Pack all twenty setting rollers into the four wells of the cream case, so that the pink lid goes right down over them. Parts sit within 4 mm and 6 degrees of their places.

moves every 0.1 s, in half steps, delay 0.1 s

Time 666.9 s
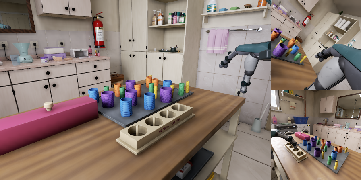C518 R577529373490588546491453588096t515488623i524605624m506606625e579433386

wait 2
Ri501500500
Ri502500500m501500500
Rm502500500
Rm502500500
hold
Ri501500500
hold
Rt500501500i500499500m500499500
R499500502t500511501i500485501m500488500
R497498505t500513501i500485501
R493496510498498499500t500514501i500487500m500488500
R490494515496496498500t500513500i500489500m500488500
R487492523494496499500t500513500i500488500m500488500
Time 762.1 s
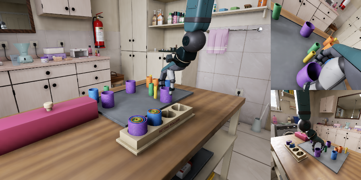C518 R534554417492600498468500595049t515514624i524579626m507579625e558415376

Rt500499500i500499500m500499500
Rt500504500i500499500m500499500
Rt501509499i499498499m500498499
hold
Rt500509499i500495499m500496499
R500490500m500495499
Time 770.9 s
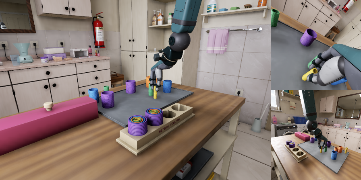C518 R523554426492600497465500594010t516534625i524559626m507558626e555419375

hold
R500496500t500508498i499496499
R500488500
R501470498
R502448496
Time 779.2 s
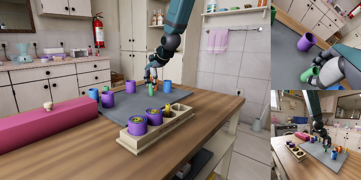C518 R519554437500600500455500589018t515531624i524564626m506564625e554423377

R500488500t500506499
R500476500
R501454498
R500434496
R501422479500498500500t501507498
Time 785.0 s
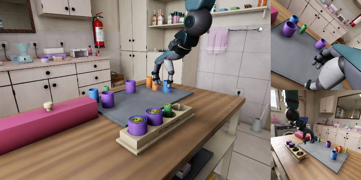C518 R526540403499600501449498586041t515519625i524575626m506575626e553402366

R504498617500514500500
R504500617500512500500
R506500618501510498500
R504500617501510498500
R504498617500510500500
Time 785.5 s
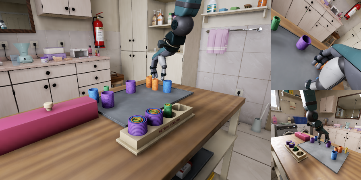C518 R526540433500600500458499591041t515519625i524575626m506575626e559409373

R505498615500510500500
R504502608500508500500
R504510588
R502516565503504499500
R502516537502502501500
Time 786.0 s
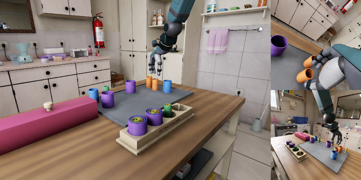C518 R527542456500600500463500593041t515519625i524575626m506575626e561419378

R500512513
hold
R500502500
hold
hold
R501508498
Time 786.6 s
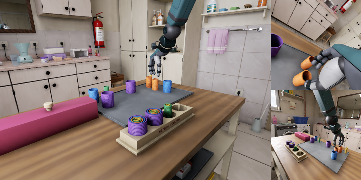C518 R527544460500600500464500593041t515519625i524575626m506575626e562424380

R501516498
R501524498
R500530500
R500530500
R500528500t500507500i500494500m500494500
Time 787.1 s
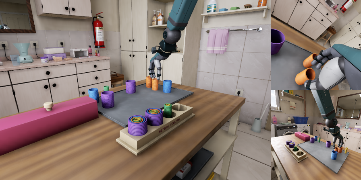C518 R527550459500600500464500593041t515519625i524575626m506575626e561429381

R500518500
R501512498t500506500i500494500m500494500
R500504500t500505500i500494500m500494500
Rt500500499i500494500m500498499
Rt500504499i499498499m500497498
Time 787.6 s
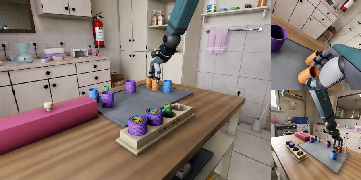C518 R527553459500600500464500593029t515524625i525567626m506568626e561432382

Rt501509498i499498499m500496498
Rt501510498
Ri499497499
R500498500
R500490500
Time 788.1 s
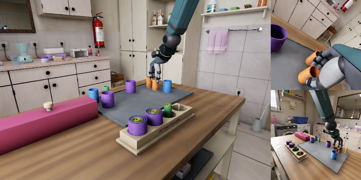C518 R527553459500600500464500593028t515525624i524568625m506568625e561432382

R500476500
R500454500
R500436496
R500424482500498500500
R500424462
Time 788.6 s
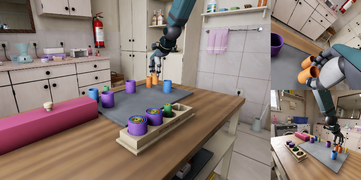C518 R527542459500600500464499593028t515525624i524568625m506568625e561424380

R500436436500496500500
R499454413498494499500
R498476397498492499500
R495490389498490499500
R496498387498490499500
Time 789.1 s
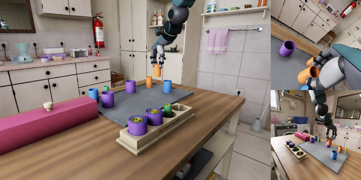C518 R527530439500600501459499591028t515525624i524568625m506568625e562404371

R495500385498490499500
R496502383498490499500
R496502383498488499500
R495502385498486499500
R495500385498486499500
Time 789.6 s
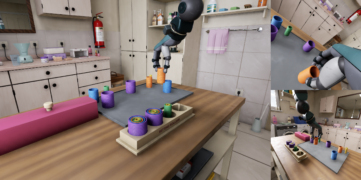C518 R527530406500600501449499586028t515525624i524568625m506568625e558393361

R495502385498484499500
R495502385500484500500
R495502389500482500500
R494502397498484499500t499508498i500496499
R495506418497486501500
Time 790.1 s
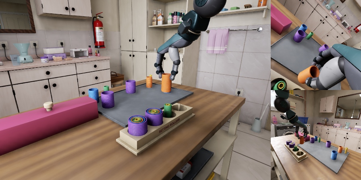C518 R527530378500600501437500578028t515525624i524568625m506568625e551389353

R495508440497490501500
R496510467500494500500
R497508488500496500500
R497506496
hold
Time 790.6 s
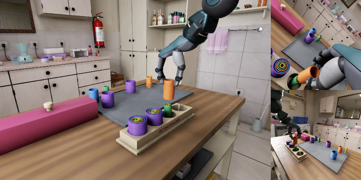C518 R526532370500600501433500574027t514525624i524567625m506568625e548391352

hold
Rt502508499
hold
R500508500501498498500
R501518498501496498500
R499526497503494499500
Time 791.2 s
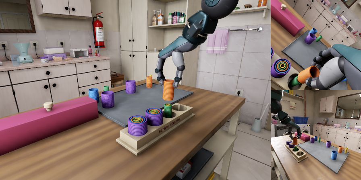C518 R526533370501600501432500573028t515525624i524567625m506568625e546393353

R499528497503494499500
R501526498
R500526500
R499536502500500500500
R499546502
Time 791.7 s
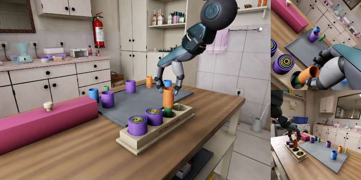C518 R526540369502600502430500571028t515525624i524567625m506568625e542401357

R501550503
R502548501
R500538500
R500526500t500506499i499498500m500497500
R500512500t500502500i500499500m500499500
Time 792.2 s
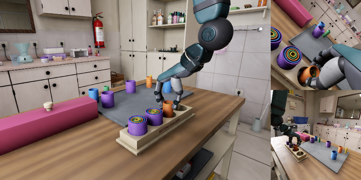C518 R526551370502600502430500571028t515525624i524567625m506568625e539411361

Rt500499500i500501500m500501500
Rt500497500i500503500m500503500
Rt500495500i500505500m500505500
Rt500494500i500506500m500506500
R500500500t500496500m500503499
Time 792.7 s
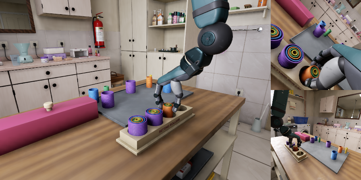C518 R526552370502600502430499571036t515521625i524572625m506573626e538413361

hold
hold
hold
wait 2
R500488500
R500472500t501495500i499505500m500505500
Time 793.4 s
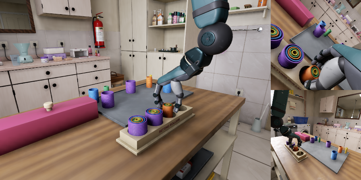C518 R526552370502600502430499571041t515518625i524575625m506575625e539412361

R494454504
R481444511500498500500
R455454529500496500500
R431474547500496500500
R414488559499496502500
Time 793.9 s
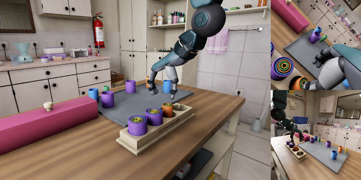C518 R518541375501600502428499570051t515514625i523580625m506580625e541400355

R408496563497496501500
R406498562500496500500
R406498562500496500500
R406498562499496502500
R407500560
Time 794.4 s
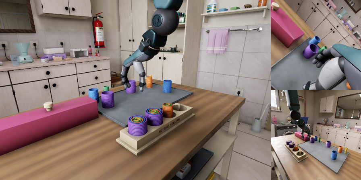C518 R496540390501600501426500568051t515514625i523580625m506580625e538403354

R406500562
R408500563501498503500
R409498561
R407498560500498500500
R410500559500498500500
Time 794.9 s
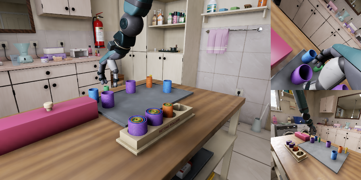C518 R470540407501600500425501566051t515514625i523580625m506580625e532416356

R415504557
R431510547501500503500
R451516534
R474516518
R490512506
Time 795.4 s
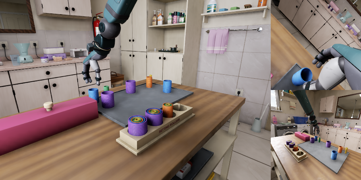C518 R454543417501600499424501566051t515514625i523580625m506580625e528432358

hold
hold
hold
R503510499
R503520499
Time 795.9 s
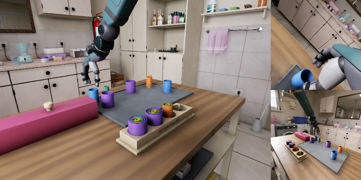C518 R454544417500600500424500566051t515514625i523580625m506580625e528433358

R503530499
R500532500
R500534500
R500530500t500507500i500495500m500495500
R500522500
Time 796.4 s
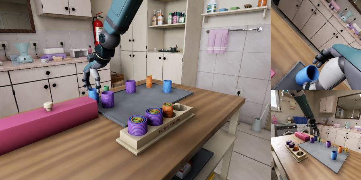C518 R454552417500600500424500566049t515515625i523579625m506579625e527440359

R500512500i500495500m500495500
Rt500505500i500495500m500495500
Rt500499500i500495500
Rt500502500i500499500m500499500
Rt500507498i500499499m500499499
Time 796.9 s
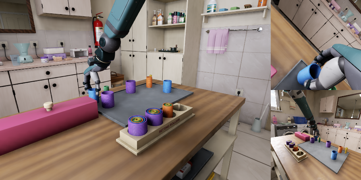C518 R454554417500600500424500566040t515518625i524573626m506573625e527441359

Rt500510498i500499499m500499499
Ri500497499m500498499
R500498500i500495499m500495499
R500490500t501507499
R500478500i499495500
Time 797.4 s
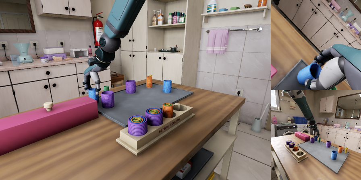C518 R454553417500600500424500566038t515521624i524574625m507574625e527440359

R500456500
R503438499
R513426491
R529424481
R551434467
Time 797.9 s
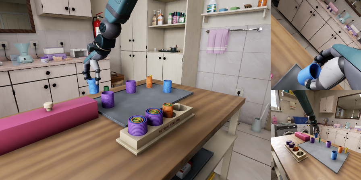C518 R457538415500600500425499566038t516521624i524573626m507574625e529424357

R568454455498502499500
R581474446
R589488443498504499500
R593496440
R594500438498504499500
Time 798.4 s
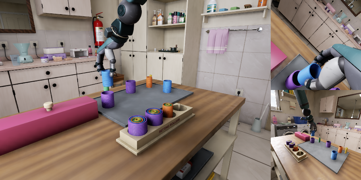C518 R477531402499600500426499568038t516521624i524573626m507574625e536404353

R594502436
R594502436499504497500
R595502439499504497500
R595502439498504499500
R594502438498506499500
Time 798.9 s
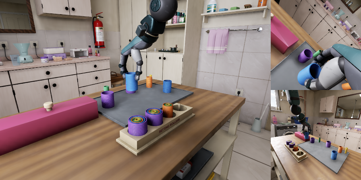C518 R499531388500600500428499570038t516521624i524573626m507574625e542395351

R591500439498506499500
R589502443498506499500
R580502447500506500500
R564506459
R546508473499504497500
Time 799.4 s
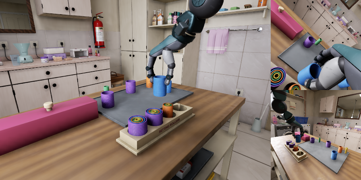C518 R521531373499600500432499574038t516521624i524573626m507574625e547391351

R525510485
R509510495
hold
hold
hold
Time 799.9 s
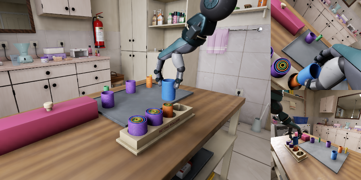C518 R526533370500600500433500574038t516521624i524573626m507574625e547392352

R501508498
R503518499501502503500
R502526501
R502528501501502503500
R500526500501502503500
R500526500
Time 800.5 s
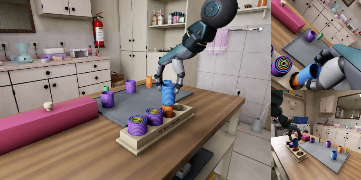C518 R526538370499600500434499575038t516521624i524573626m507574625e544399356

R500534500
R502546501
R500550500
R500550500
R500538500
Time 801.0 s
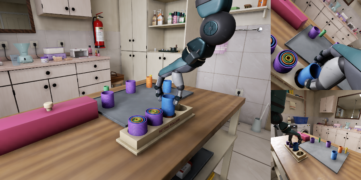C518 R526549370498600500434499575038t516521624i524573626m507574625e539411361

R500524500t501506499i500497499m500497499
R500512500t500502500i500499500m500499500
Rt500499500i500501500m500501500
Rt500497500i500503500m500503500
Rt500495500i500505500m500505500
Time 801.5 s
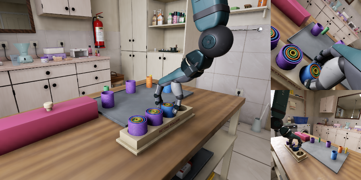C518 R526553370498600501434498575040t516520624i524575626m507575625e538414362

Rt500494500i500506500m500506500
Ri500504500m500503500
Ri500501500
hold
hold
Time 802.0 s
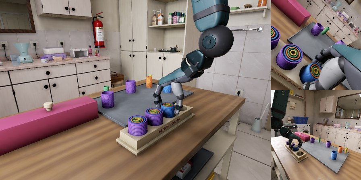C518 R526554370498600501434498576052t516513624i524580626m507580625e538415362

R500486500
R500470500t500496500i500504500m500505500
R496450505
R486438511500498500500i500504500
R458448527500496500500m500501500
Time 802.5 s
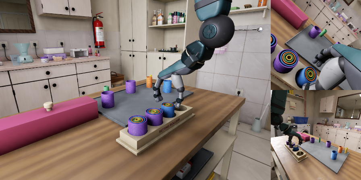C518 R525544371498600501434498575059t515510624i524584626m507584625e541405359

R430470544498494499500
R411488557499492497500
R404494563501492498500
R401498564500492500500
R402500562500494500500
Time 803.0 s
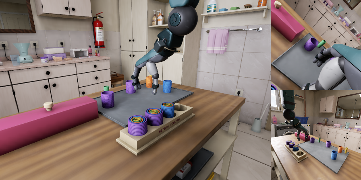C518 R503541385499600500429500571060t515510624i524584626m507585625e539402355

R402500562500494500500
R402500562500494500500
R404498563
R410500559502496501500
R426508549502496501500
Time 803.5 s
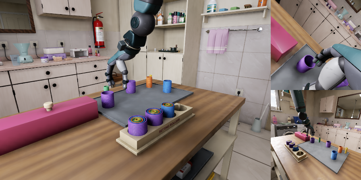C518 R479541401500600499426501568060t515510624i524584626m507585625e534411356

R445516536
R469516518
R488512506
R500506500
hold
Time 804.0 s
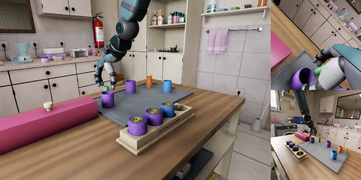C518 R471544406500600500426500567060t515510624i524584626m507585625e531418357

hold
hold
R500510500
R501520498
R501528498
R500532500
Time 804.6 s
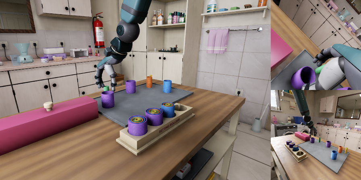C518 R471546406500600500426500567060t515510624i524584626m507585625e531420357

R502534501
R502530501t500506500i500496500m500495500
R500520500
R501512498i500495500m500495500
Rt500504500i500495500m500495500
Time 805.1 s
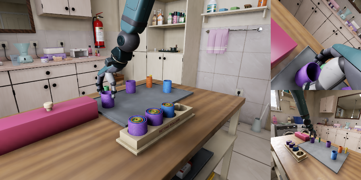C518 R471553406500600500426500567053t516513624i524582626m507581625e530425358

Rt500504500i500495500m500495500
Rt500499500i500499500m499500500
Rt500504500i500499500m500499500
Rt500508499i500497499m500498499
Rm500497499
R499498502t500508499i499495499m500495499
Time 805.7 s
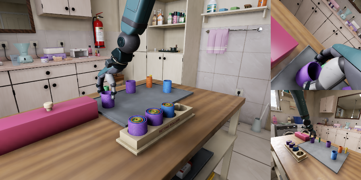C518 R471554405500600500426500567047t515516624i524578625m506578625e529426358

R500490500
R500476500
R500454500
R504436497
R516426490
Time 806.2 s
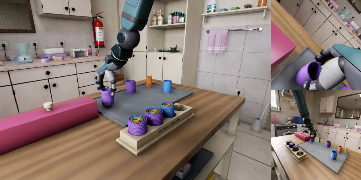C518 R471547406500600500426499567047t515516624i524578625m506577625e531418357

R532426480
R552438465
R572456452498502499500
R584474445498504499500
R590488441498504499500
